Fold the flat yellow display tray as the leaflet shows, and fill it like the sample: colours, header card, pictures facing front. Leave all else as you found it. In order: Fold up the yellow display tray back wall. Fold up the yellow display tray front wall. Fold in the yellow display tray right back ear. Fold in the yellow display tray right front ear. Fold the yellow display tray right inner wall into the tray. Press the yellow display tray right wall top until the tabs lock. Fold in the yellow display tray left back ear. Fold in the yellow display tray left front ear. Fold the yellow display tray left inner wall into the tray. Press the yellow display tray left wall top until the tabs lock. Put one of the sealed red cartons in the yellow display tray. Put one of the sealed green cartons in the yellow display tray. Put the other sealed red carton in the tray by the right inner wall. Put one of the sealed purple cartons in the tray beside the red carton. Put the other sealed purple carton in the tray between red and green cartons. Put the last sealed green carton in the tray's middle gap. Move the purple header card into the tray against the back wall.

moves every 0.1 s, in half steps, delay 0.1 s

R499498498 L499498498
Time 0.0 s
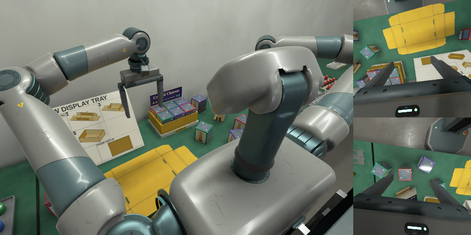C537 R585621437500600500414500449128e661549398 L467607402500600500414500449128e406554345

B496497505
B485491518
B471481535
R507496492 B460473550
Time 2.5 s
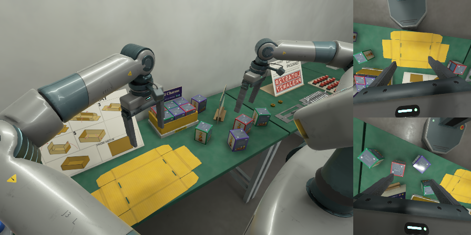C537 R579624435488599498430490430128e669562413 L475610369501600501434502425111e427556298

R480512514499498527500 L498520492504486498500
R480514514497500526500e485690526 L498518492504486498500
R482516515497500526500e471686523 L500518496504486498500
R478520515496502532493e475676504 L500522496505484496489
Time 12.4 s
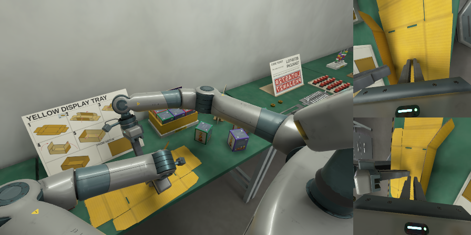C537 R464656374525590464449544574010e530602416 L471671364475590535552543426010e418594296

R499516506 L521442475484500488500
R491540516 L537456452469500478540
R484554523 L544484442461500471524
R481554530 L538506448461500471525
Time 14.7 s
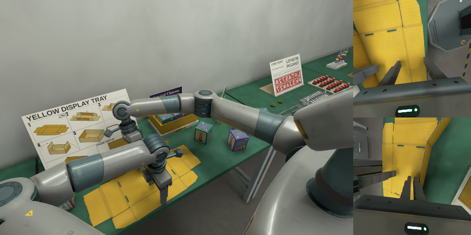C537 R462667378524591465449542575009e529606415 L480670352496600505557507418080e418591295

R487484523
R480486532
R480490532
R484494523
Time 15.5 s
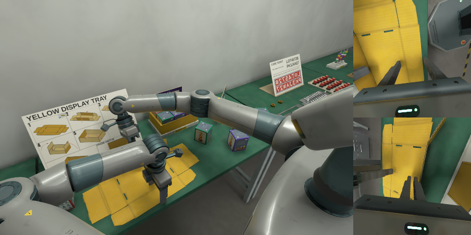C537 R458664383525590464449544574010e526604412 L480670352496600505557507418080e418591295

R526518466
R521524471
R515520481
hold
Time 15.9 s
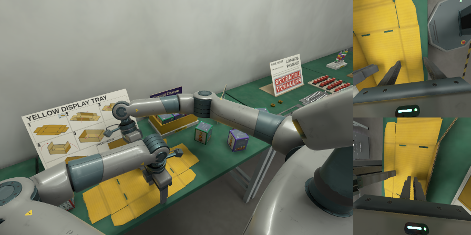C537 R462668378525590464449544574010e529606414 L480670352496600505557507418080e418591295

hold
hold
R502516497e496504495 L503514499e498506499
R503530495499498502500e498518495 L503526499
R504534493 L502528501501500498500
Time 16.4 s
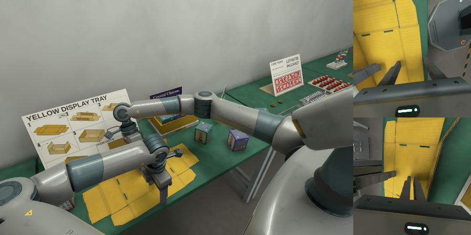C537 R462669378525590464449544574010e529607415 L480670352496600505557507418080e418591295

R506526494 L499516506
R506520494 L493510512
L489508519
L489506519503500502500
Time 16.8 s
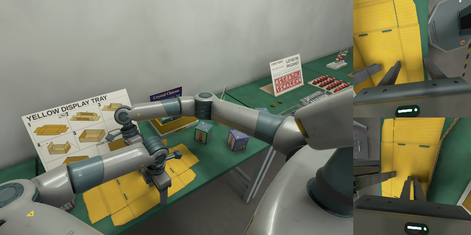C537 R463672377524590465448543574010e530609415 L480673352497600504557505418081e418592295

L489504519
L493498512
L493490512
L493484512
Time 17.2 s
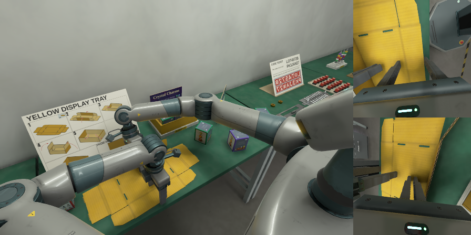C537 R463672377524590465448543574009e530609415 L479673353498600503557503418082e418593295

L492476514
L491470516
L489464519
L484462523
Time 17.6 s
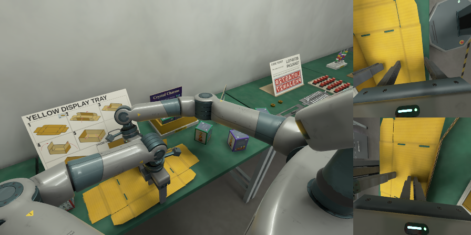C537 R463672377524590465448543574009e530609415 L479671353498600503557504418082e418591295

L482460527507500504500
L481460530509500505500
L477458533513500510493
L475462536518498513500
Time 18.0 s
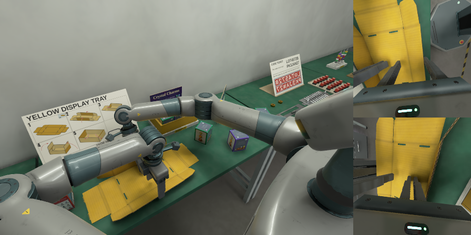C537 R462672378524591465448542574010e530609415 L478665355497600504557505418082e418587295

L473468540525498517487
L474480538530500519500
L476488535533500523489
L478496531531500522500e498500496
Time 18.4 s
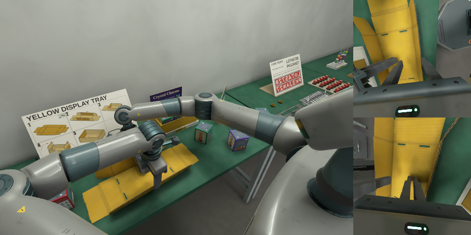C537 R462672378524591465448542574009e530609415 L474659360491599514557517419066e418584295

L480502532530500519490e502504501
R507516492 L480514532525500517500
L482522529522500515489
L484530523515500511500
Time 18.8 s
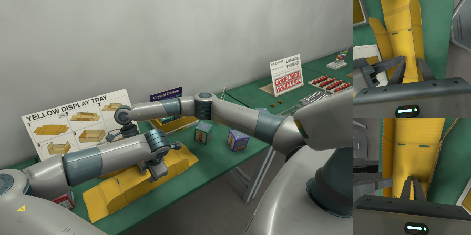C537 R462672378524591465448542574010e530609415 L471659365480593530554536424046e418584295

L487534518509502508493
L491536511507502504500
L496536507507500504500
L498536503
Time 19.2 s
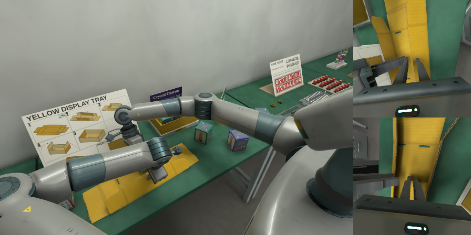C537 R462672378524591465448542574010e530609415 L469663368475590536551544426028e418588295

L498536503
hold
L500532500
hold
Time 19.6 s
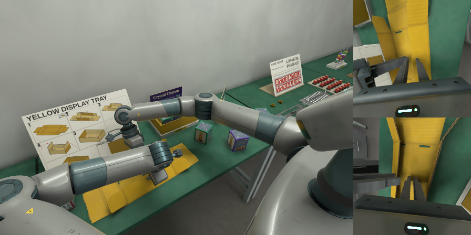C537 R462672378524591465448542574010e530609415 L468664369473588539551547428026e418589295

hold
L501528498
hold
L502526497
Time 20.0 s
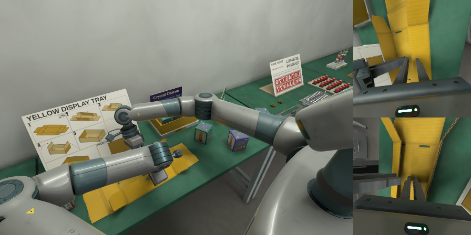C537 R462672378524591465448542574010e530609415 L468665369473588539551547428026e418590295

hold
hold
hold
hold
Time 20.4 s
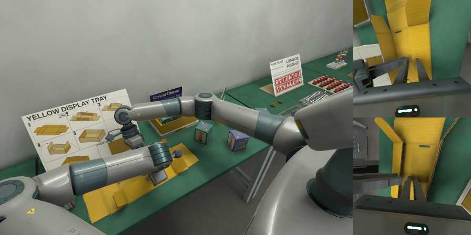C537 R462672378524591465448542574010e530609415 L468666370473588539551547428026e418591295

hold
hold
hold
hold
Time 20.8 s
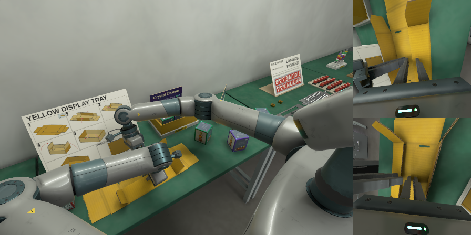C537 R462672378524590465448543574010e530609415 L468667370473588539551547428026e418591295

R505514491 L509498489
R504512493 L511480485497498498496
R504512493498498496500 L512462484
R504506493 L509446489498498499492
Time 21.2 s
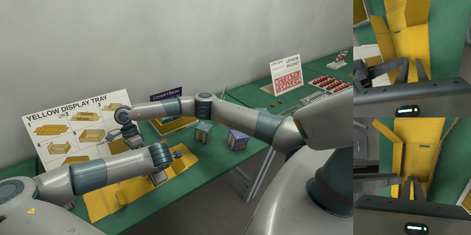C537 R462672378524590465448543574009e530609415 L468666369474589538551546428022e418590295

R503472495498498499500 L504440493498500499500
R503438499497494501500 L501444494496504500505e500452491
R504424514492476509500 L487458495491524508500e494454478
R509434533486452520503 L472476493486546517507e493460468
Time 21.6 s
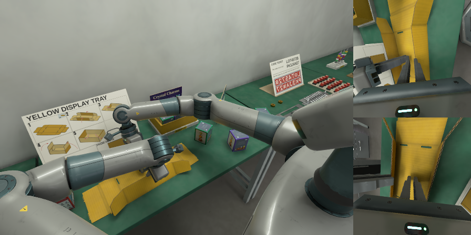C537 R462669377526590465447544573010e529607414 L469657367474589537552545427018e418584294

R513454546480432528503e513468514 L454492492481568526500
R515464555478420531503e516466516 L445500492476578530505
R513464558484416537495 L444508489469586526500
R515466559491414543494 L449516489463588520506
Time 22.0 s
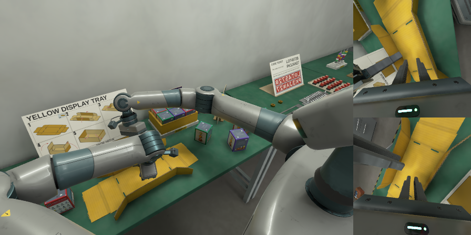C537 R463659384525590464422541547013e531601417 L463654366475590536520541411030e417577288

R514470561501412551500 L458530490456590512500
R512476564510410556495 L465540492451590505506
R508488567519410556500 L477550492451592497500
R504496566522410554500 L485554494452592491504
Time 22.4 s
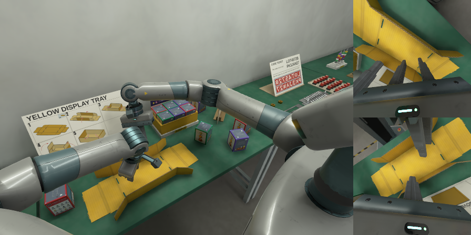C537 R465654394516595473401516500000e539597424 L455658365483595525469519407042e415574283

R501504563526414547500 L492554493458590485500
R499514555526422540500 L494550494465580485500
R503534539519448527500 L498548495477556487500
R509554517508472514500 L500546496e504528521
